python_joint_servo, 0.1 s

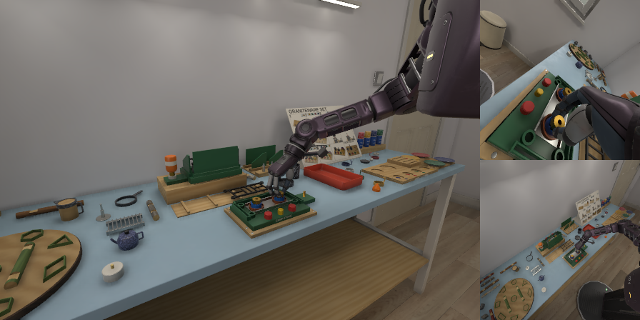R joints 12 64 -39 93 95 -43 -58, 393 -288 54, 0 0 -100, 52 85 0, 14, tips 5 26 103, 20 49 104, 6 56 106, -8 34 49, -18 33 45. Torso joints 753. Base. Camera 144 316 355, 52 -80 -29, -84 -55 -1
arm.servo_j([0.207, 1.125, -0.677, 1.625, 1.650, -0.753, -1.009])
arm.gripper.move(0.014)
arm.move_thumb(0.005, 0.026, 0.103)
arm.move_index(0.020, 0.049, 0.104)
arm.move_middle(0.006, 0.056, 0.106)
arm.move_ring(-0.008, 0.034, 0.049)
arm.move_little(-0.018, 0.033, 0.045)
torso.move(0.753)
base.move(0.000, 0.000, 0.000)

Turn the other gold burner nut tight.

arm.servo_j([0.140, 1.173, -0.689, 1.737, 1.371, -0.563, -0.508])
arm.gripper.move(0.000)
arm.move_thumb(0.019, 0.055, 0.090)
arm.move_index(0.018, 0.040, 0.101)
arm.move_middle(0.004, 0.038, 0.097)
arm.move_little(-0.017, 0.033, 0.044)
